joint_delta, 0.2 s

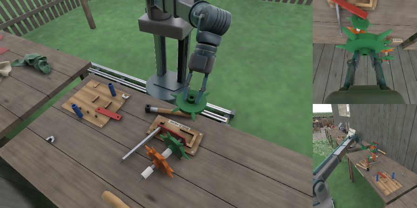R joints -42 102 159 168 -24 -72 38, 760 528 1052, 62 3 -79, -9 100 -3, 29. Torso joints 583. Base. Camera 1124 645 1465, -53 -38 -76, -51 86 -7

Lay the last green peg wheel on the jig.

R500486498498498513506471 B500500500
